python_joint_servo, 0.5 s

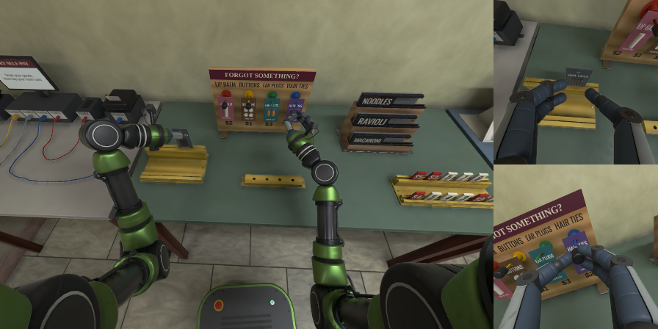R joints 5 -1 119 68 -38 45, 661 -212 212, 99 -14 -1, -14 -96 -26, 7, tips 0 -12 143, 12 12 146, -12 13 146. L joints 14 18 126 55 -105 89, 604 228 203, 71 -7 -71, -9 -100 0, 27, tips 0 23 145, 12 -21 146, -12 -21 146. Torso joints 506. Base. Head -3 54. Camera 106 -3 703, 59 -3 -81, -5 -100 0
right.servo_j([0.081, -0.026, 2.075, 1.195, -0.667, 0.793])
right.gripper.move(0.007)
right.move_thumb(0.000, -0.012, 0.143)
right.move_index(0.012, 0.012, 0.146)
right.move_middle(-0.012, 0.013, 0.146)
left.servo_j([0.244, 0.317, 2.207, 0.953, -1.836, 1.548])
left.gripper.move(0.027)
left.move_thumb(0.000, 0.023, 0.145)
left.move_index(0.012, -0.021, 0.146)
left.move_middle(-0.012, -0.021, 0.146)
torso.move(0.506)
base.move(0.000, 0.000, 0.000)
head.move(-0.048, 0.939)

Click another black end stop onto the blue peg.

right.servo_j([0.052, 0.052, 1.996, 1.114, -0.611, 0.851])
right.gripper.move(0.000)
right.move_thumb(0.000, 0.012, 0.131)
right.move_index(0.012, -0.010, 0.135)
right.move_middle(-0.012, -0.011, 0.133)
left.move_thumb(0.000, 0.022, 0.145)
